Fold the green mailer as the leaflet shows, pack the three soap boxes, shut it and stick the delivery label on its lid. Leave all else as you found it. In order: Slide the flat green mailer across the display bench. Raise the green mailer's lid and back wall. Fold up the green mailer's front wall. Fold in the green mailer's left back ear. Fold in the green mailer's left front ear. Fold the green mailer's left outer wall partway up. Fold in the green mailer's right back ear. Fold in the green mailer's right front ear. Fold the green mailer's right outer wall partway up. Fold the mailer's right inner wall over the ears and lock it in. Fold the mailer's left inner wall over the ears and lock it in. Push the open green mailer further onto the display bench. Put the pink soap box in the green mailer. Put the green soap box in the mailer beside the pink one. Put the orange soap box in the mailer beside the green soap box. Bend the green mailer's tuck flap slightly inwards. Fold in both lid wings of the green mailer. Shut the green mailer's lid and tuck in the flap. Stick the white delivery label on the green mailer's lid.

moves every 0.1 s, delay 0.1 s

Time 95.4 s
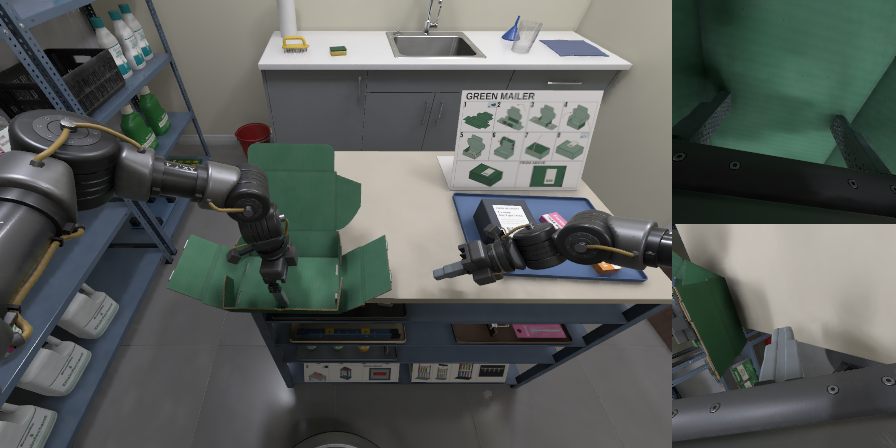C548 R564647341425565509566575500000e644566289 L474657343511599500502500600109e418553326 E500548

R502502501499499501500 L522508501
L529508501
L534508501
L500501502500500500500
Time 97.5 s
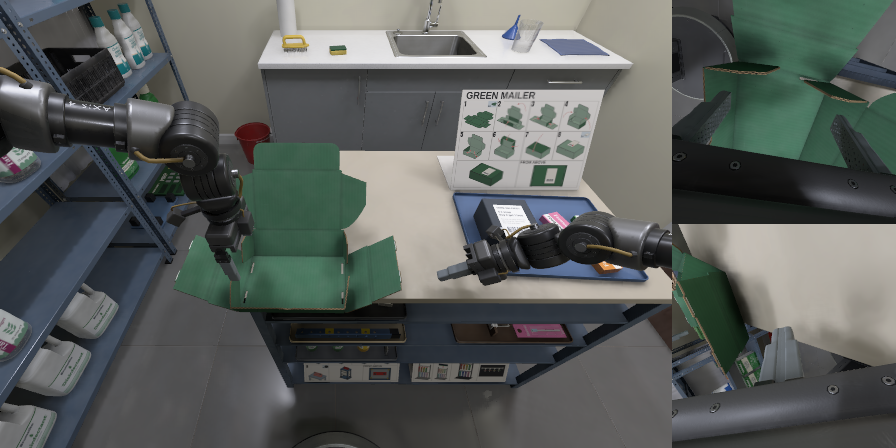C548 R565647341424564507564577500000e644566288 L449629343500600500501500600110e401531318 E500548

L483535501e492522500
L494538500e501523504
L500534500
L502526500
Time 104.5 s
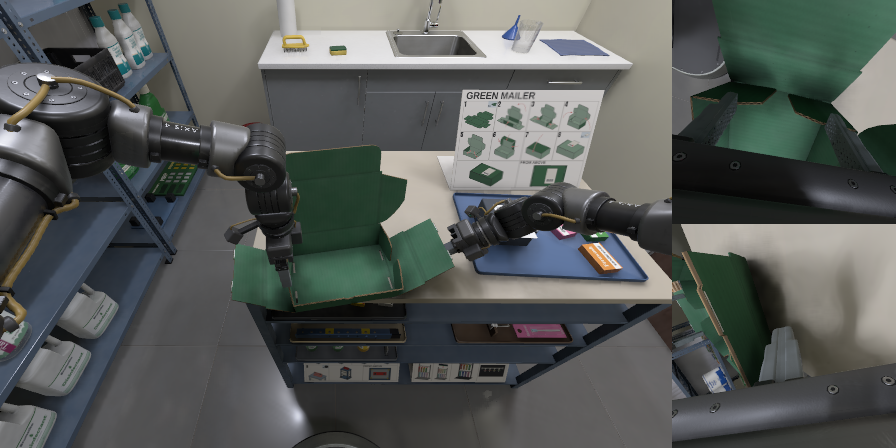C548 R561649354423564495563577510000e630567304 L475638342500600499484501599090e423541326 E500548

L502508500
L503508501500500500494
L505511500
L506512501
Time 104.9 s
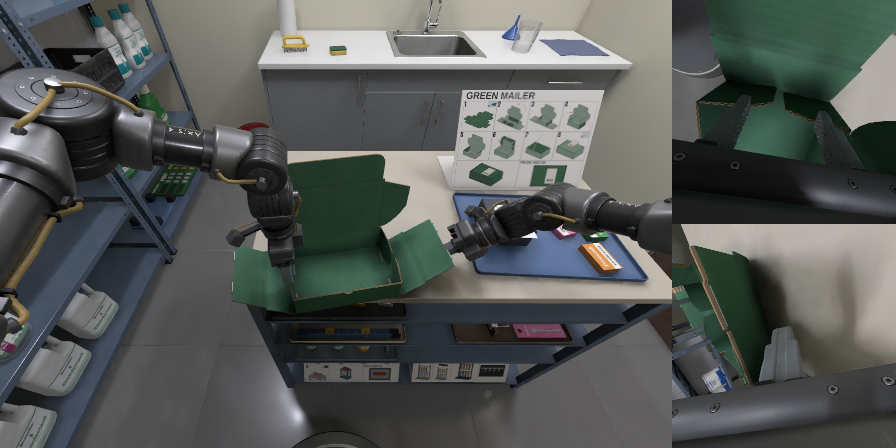C548 R561649354423564495563577510000e630567304 L476639343500600500484500599069e424542327 E500548

L507514501
L507515501
L507516501
L506516500
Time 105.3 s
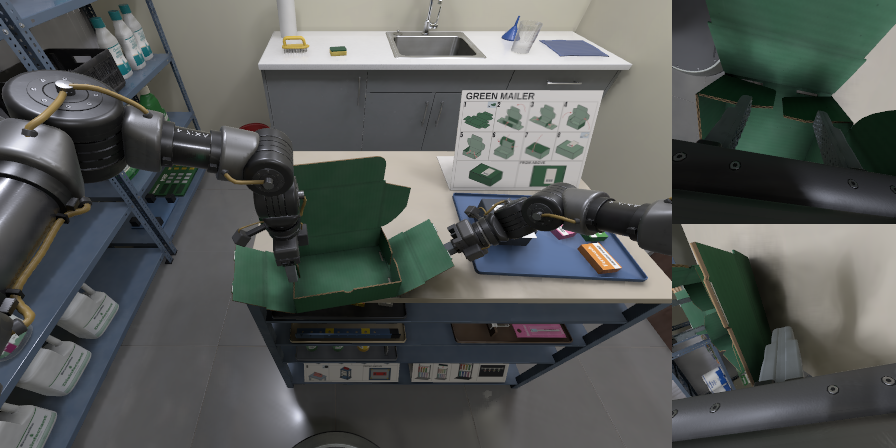C548 R561649355423564495563577510000e630567304 L478640344501600501484499599068e426543328 E500548

L505516500
L504516500
L502515499
hold
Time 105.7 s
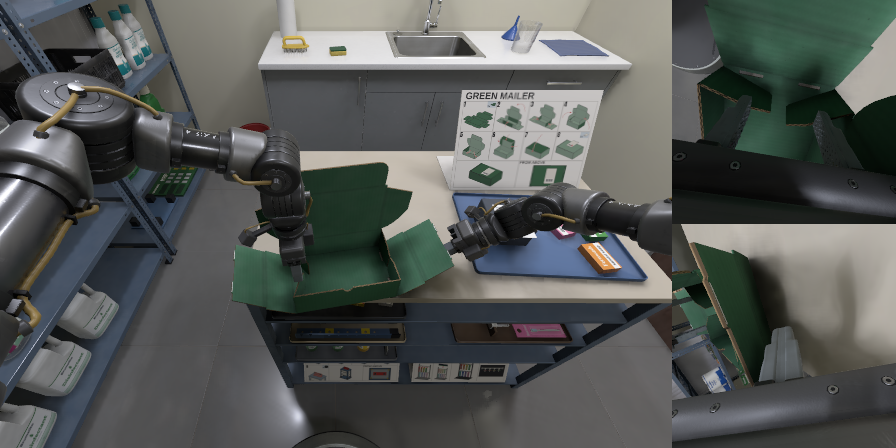C548 R561649355423564495563577510000e630567304 L481640344501600501484499599069e429543328 E500548

hold
hold
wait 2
R499501503
R499502505
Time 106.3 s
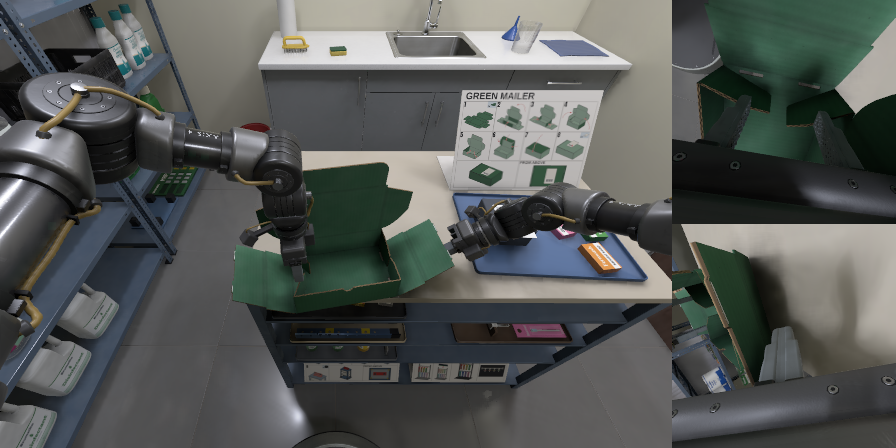C548 R561648355423564495563577510000e630567304 L481640345501600501484499599070e429543328 E500548

R498502506
R498502505
hold
hold
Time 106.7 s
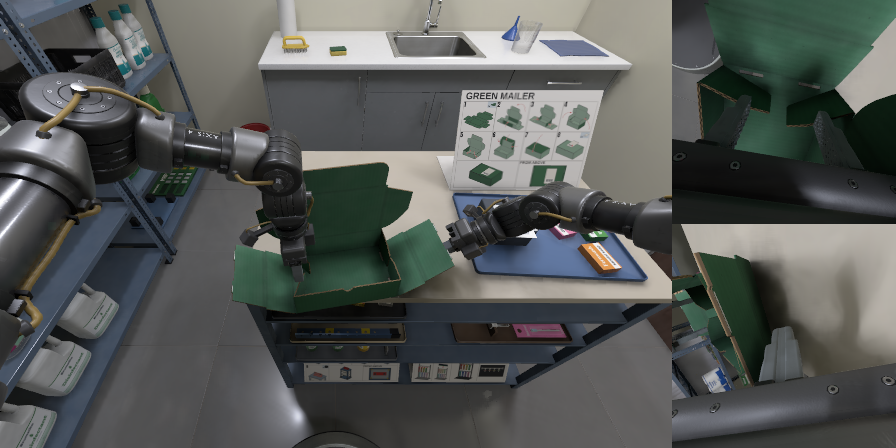C548 R560649356423564495563577510000e629567305 L481640344501600501484499599070e429543328 E500548

R499499502
R497496501500499500510
R493491501500499500509
R490487500500499500525
R486485500
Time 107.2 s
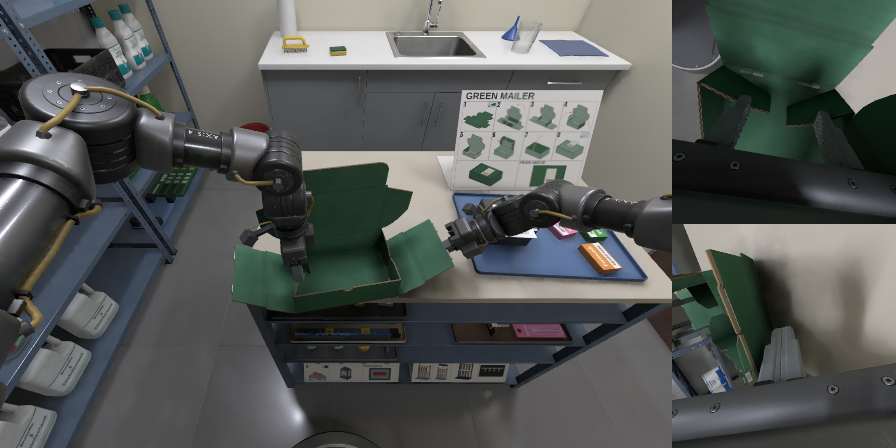C548 R558646355423564495563577511008e629566305 L481640344501600501484499599070e429543328 E500548

R483485499501500500538
R480489499501501500500
R478493499502503500521
R477498500503504500500
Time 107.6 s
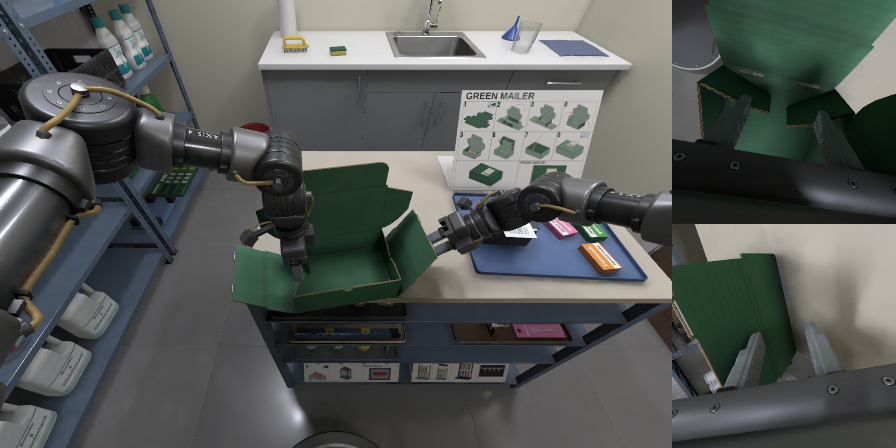C548 R552641354423564496564576511053e630564305 L481640345501600501484499599070e429543328 E500548

R476499500504504500500
R473499500504504498500
R467499499505504496500e494499505
R464497500506504494500e491495509 L501515499
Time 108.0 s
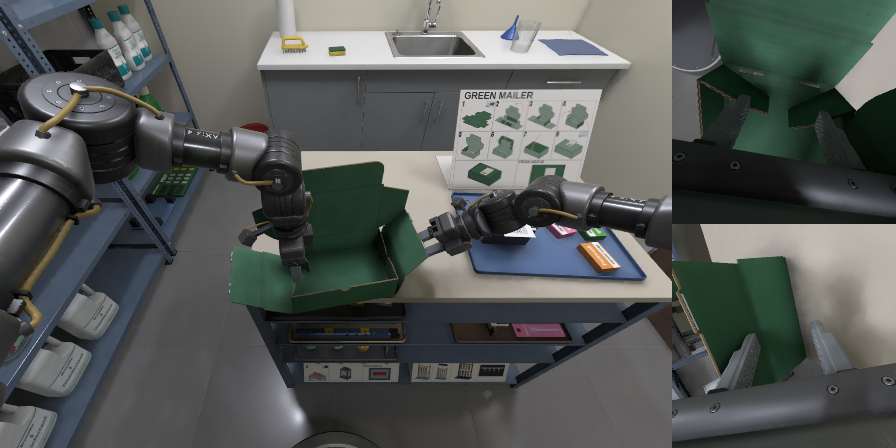C548 R547640354424565504565575511056e630565304 L479640345499600501483498599073e428543328 E500548

R463497501507504491503
R464499501507503489500
R464500501508503488508 L508516501499501496506
R466503500507502488500 L510516501
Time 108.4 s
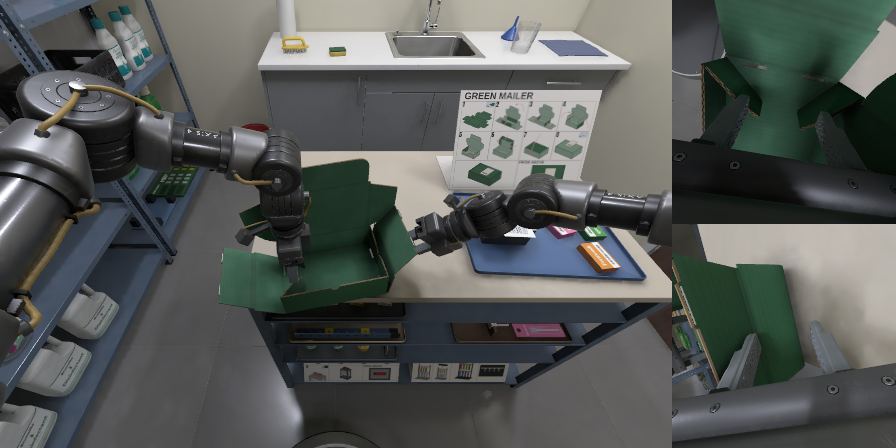C548 R540638355433572516574566513054e628561307 L478640344496600501483499598074e428543328 E500548

R468504501506502488508
R473505500504501490500 L511517503500501495500
R475507499503500493500 L510517506
R493504503502502495500
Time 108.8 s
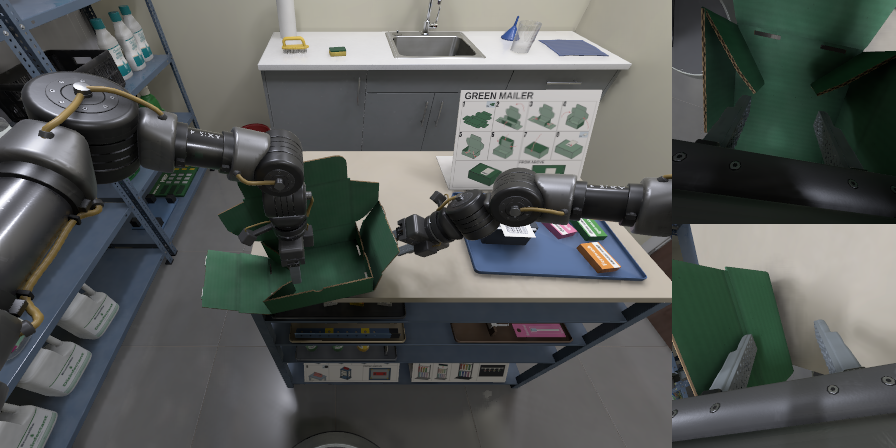C548 R531639354442578523582556515064e622560311 L481643343499600499484501599070e430546328 E500548

hold
hold
hold
hold
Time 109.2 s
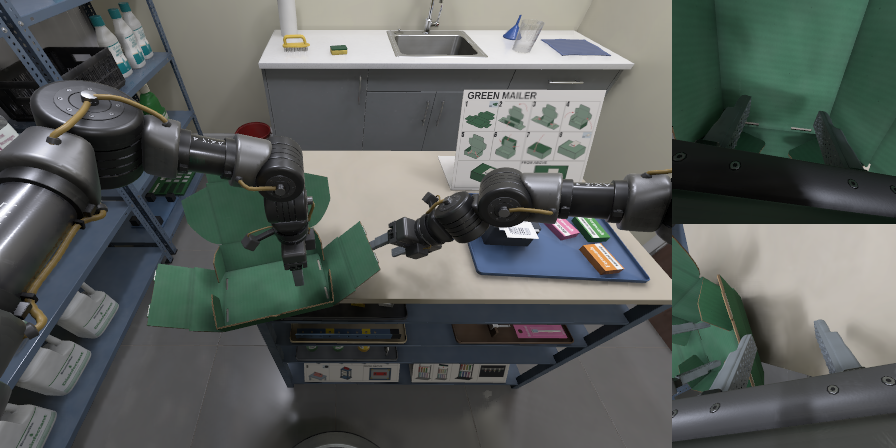C548 R531639354445579525583554515064e622560312 L481644343500600500484500599070e430546328 E500548

hold
hold
R499501499
R499500498
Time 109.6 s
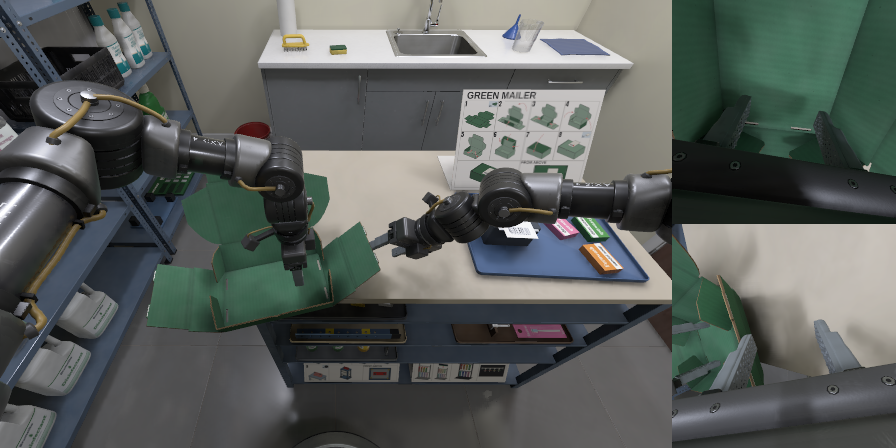C548 R531639354445580525583553515064e622560311 L481644343500600500484500599070e430546327 E500548

hold
hold
hold
R503499500 L500495500
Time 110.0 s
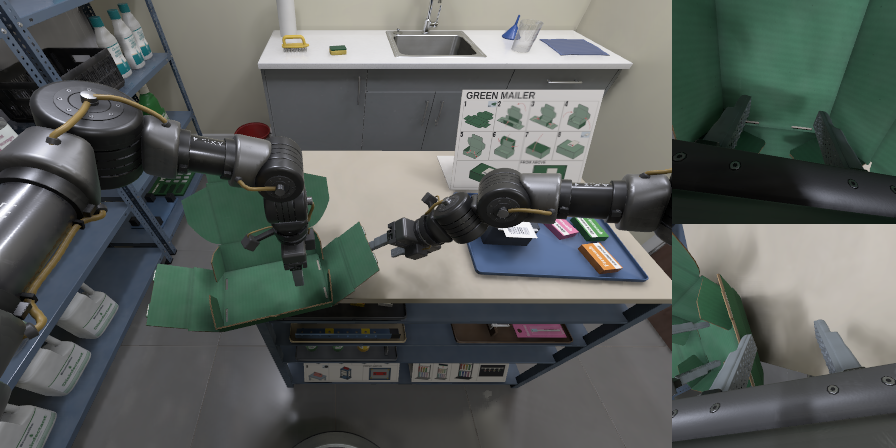C548 R531639353445580525583553515064e621560312 L481644343500600500484500599070e430546327 E500548

R506497499500499500492 L500488499
R508494499498498501500 L500477500500501500500
R508492499496496502500 L500470502499502500540
R505491501492493504500 L499467507497504500500e498473497
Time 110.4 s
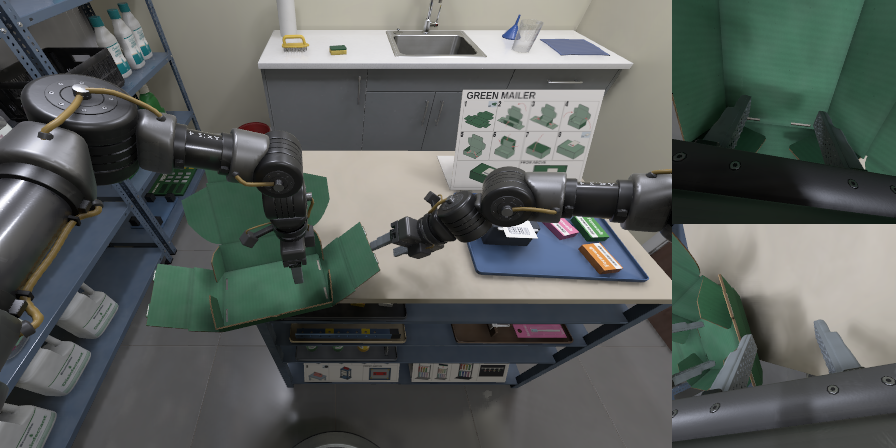C548 R532638353444579524583554515058e623559311 L481640343500600500484500599070e429543327 E500548

R502491502489490506500 L497470510496506500500
R499492503489490507500 L497479511496506500500
R497493502490491506500 L497488510496505499500
R495495502491492506500 L498495509496505499500
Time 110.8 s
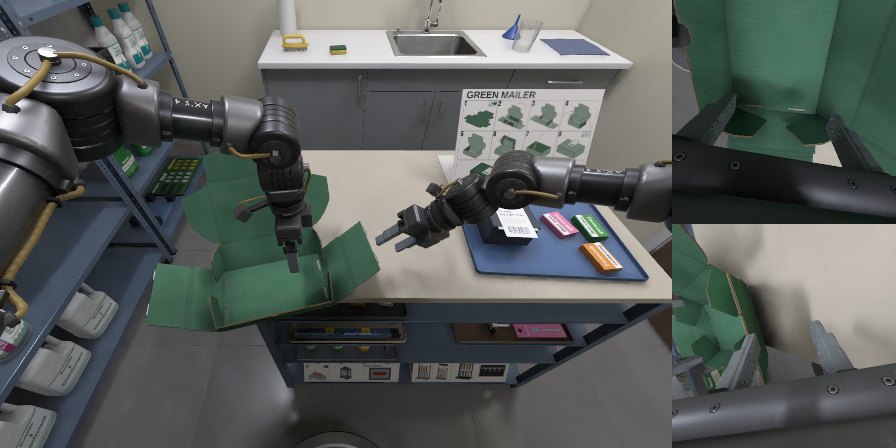C548 R534634354437577508577561517056e623557311 L481628346500600496491504600107e429534326 E500548

R494495502492492506494 L498496509496505500500
R490493501491492506500 L498496508497505500500
R487491500491492505488 L499497507498505500500
R482493498493493504500
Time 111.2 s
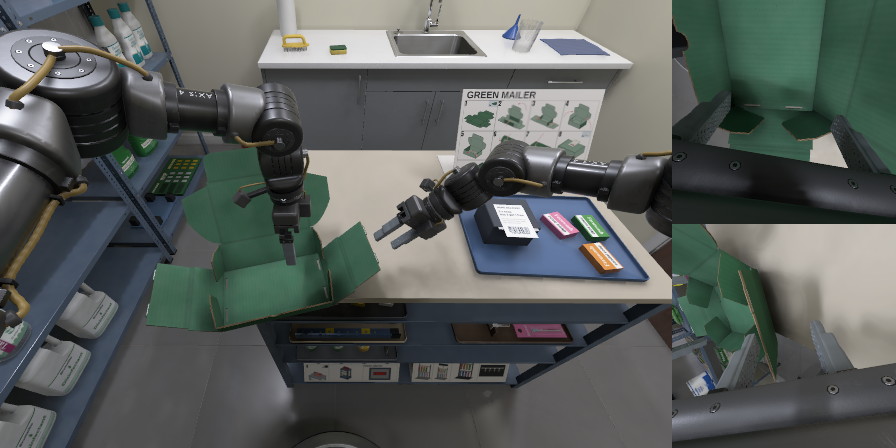C548 R532632355431572492570569517054e618557314 L480626350501600491497509600110e431533326 E500548

R479498496496496502492 L499500502499501500500
R477505494498498501500
R477511494
R480515495
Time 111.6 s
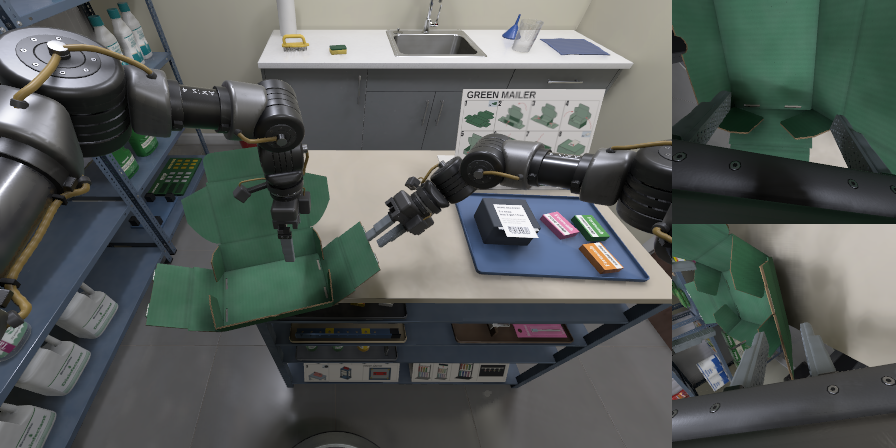C548 R523631353429568482566573517036e610559318 L480626351501599489500511599110e432533326 E500548

R483515496
R488511497
R492507498
hold
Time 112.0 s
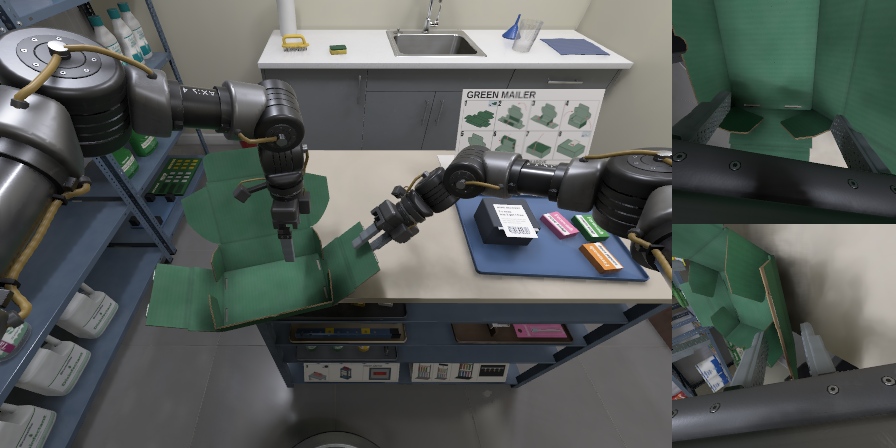C548 R517636352429568482566573517036e606563319 L480626351500599489500511599110e432533326 E500548

R499501499
hold
R500500500500500500464
hold
R500500500
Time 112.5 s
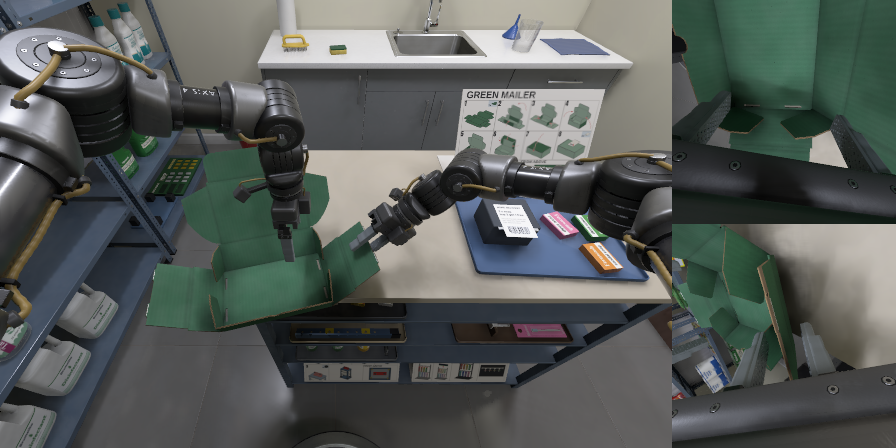C548 R516637352429568482566573517036e606563320 L480626351500599489500511599110e432533326 E500548

hold
hold
hold
hold
